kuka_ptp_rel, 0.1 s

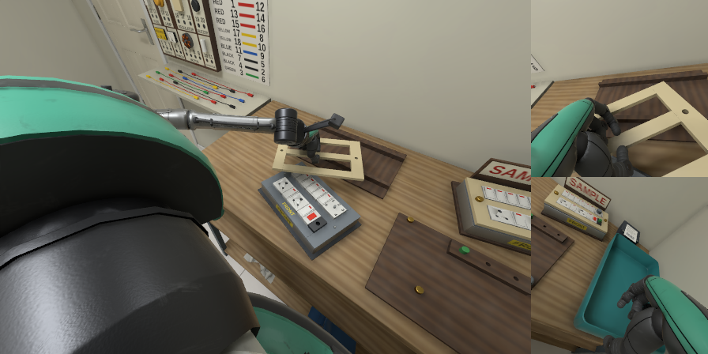R joints 16 138 -49 127 -42 8 161, 353 -456 189, -1 0 -100, 100 1 -1, 28, tips 15 17 124, 15 77 125, 6 44 75, -10 40 66, -21 39 60. L joints 34 75 -50 119 30 -56 97, 507 300 97, 23 -29 -93, -83 -56 -3, 8, tips 18 -30 107, 19 -62 109, 7 -45 62, -11 -42 56, -22 -42 51. Torso joints 334. Base. Head 47 47. Camera 91 58 539, 42 50 -76, 73 -68 -4

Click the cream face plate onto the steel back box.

R: GRIP(28.1)
L: PTP_REL {A1 -0.94, A2 2.60, A3 -0.35, A4 1.57, A5 1.07, A6 4.30, A7 -2.58}
L: GRIP(0.0)
